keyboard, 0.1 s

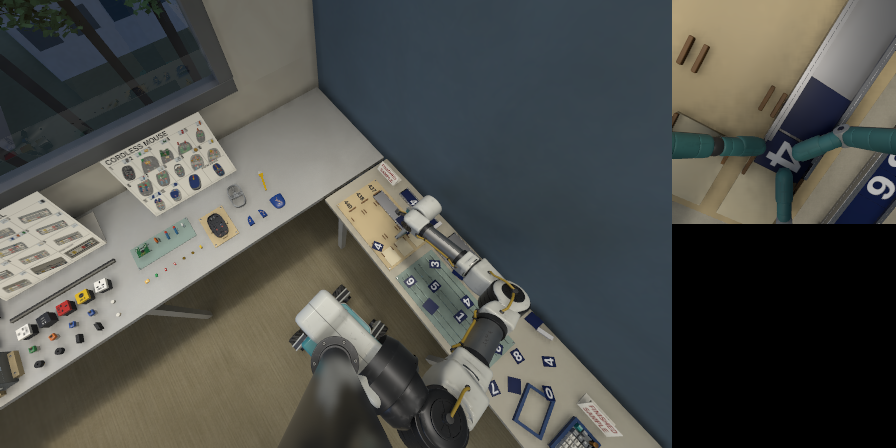R 321 1156 418, 1 100 9, 79 -6 61, 23, tips 0 -24 166, 13 7 165, -13 8 165. Base. Camera 1144, 0 93 36, 100 0 0

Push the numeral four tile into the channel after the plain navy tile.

> r1 x2 thumb 0 1 1 index 3 1 1 middle -3 2 1
